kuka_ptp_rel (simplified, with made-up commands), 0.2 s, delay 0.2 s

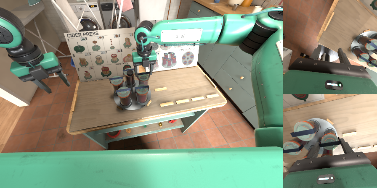R joints 104 20 -102 96 -78 81 -117, 569 -22 147, 0 0 -100, 18 -98 0, 71. L joints 109 72 -89 130 107 -101 90, 407 322 229, 0 0 -100, 50 -86 0, 57. Torso joints 557. Camera 129 0 540, 60 -1 -80, -2 -100 0

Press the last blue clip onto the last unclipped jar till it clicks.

R: PTP_REL {A1 -0.61, A2 -0.03, A3 -0.34, A4 0.07, A5 -0.61, A6 -0.51, A7 0.12}
R: GRIP(45.4)
L: PTP_REL {A1 -0.02, A2 -0.03, A3 -0.02, A4 -0.06, A5 -0.02, A6 0.01, A7 -0.03}
